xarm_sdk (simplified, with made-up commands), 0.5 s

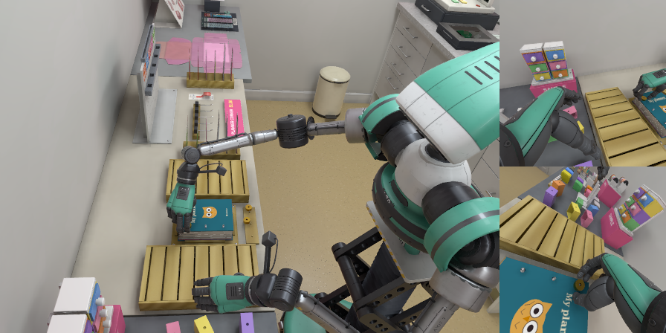R 617 -195 36, -2 0 -100, 34 94 -1, 29, tips 15 25 125, 24 69 126, 6 69 125, -10 40 66, -22 39 59. L 547 114 170, 0 -56 -83, -100 0 -1, 96, tips 15 12 123, 21 -106 124, 4 -106 125, -13 -107 122, -28 -104 102. Base. Camera 640 632 1001, -18 -73 -65, -98 16 9
right.set_servo_cartesian([616.8, -194.8, 36.1, -179.5, -1.0, 160.2])
right.set_gripper_position(259)
right.move_thumb(15.1, 24.5, 125.0)
right.move_index(23.8, 68.6, 125.6)
right.move_middle(6.1, 68.9, 124.8)
right.move_ring(-10.0, 40.1, 65.8)
right.move_little(-21.6, 39.3, 59.5)
left.set_servo_cartesian([547.4, 114.1, 170.5, -179.5, -33.9, -90.4])
left.set_gripper_position(850)
left.move_thumb(15.0, 12.0, 123.1)
left.move_index(21.1, -105.7, 124.2)
left.move_middle(4.0, -106.2, 125.3)
left.move_ring(-12.6, -106.9, 121.5)
left.move_little(-28.1, -104.4, 102.2)
base.move(0.0, 0.0, 0.0)

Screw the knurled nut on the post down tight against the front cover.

right.set_servo_cartesian([617.1, -196.8, 34.9, -179.9, -0.7, 159.9])
right.set_gripper_position(201)
right.move_thumb(15.1, 30.0, 125.0)
right.move_index(23.8, 64.1, 125.6)
right.move_middle(6.1, 66.4, 125.8)
right.move_ring(-10.0, 40.1, 65.9)
right.move_little(-21.4, 39.3, 59.5)
left.set_servo_cartesian([547.2, 114.2, 170.5, -179.5, -33.9, -90.4])
base.move(0.1, 0.0, 0.0)
